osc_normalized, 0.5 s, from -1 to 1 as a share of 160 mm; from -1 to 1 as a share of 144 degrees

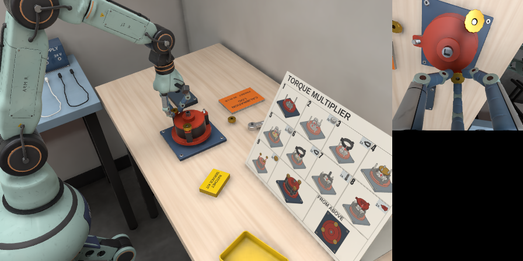R 419 54 99, 1 0 -100, -96 28 -1, 21, tips 0 -18 145, 16 9 146, -16 9 146. Base. Camera 125 -910 791, 27 74 -62, 89 -44 -14

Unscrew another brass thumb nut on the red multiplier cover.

[-0.003, 0.007, 0.011, 0.000, -0.001, -0.159, 0.57, 0.000, -0.148, 0.059, 0.174, 0.105, 0.101, -0.178, 0.091, 0.100, 0.000, 0.000, 0.000]
